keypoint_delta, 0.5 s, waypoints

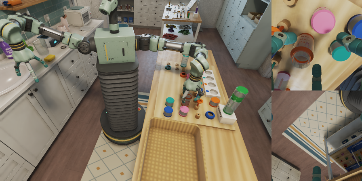R -580 478 663, 0 100 0, 99 0 12, 142, tips 0 -82 147, 71 41 147, -71 41 147. L 324 642 624, 0 100 1, -74 0 -67, 72, tips 0 44 146, 38 -22 147, -38 -22 146. Base. Camera 780, 0 68 73, 100 0 0

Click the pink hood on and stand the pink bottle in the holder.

R500500501499500500499500500 L490550475507500499495501498t500499500i500500500m500501500 B500500500
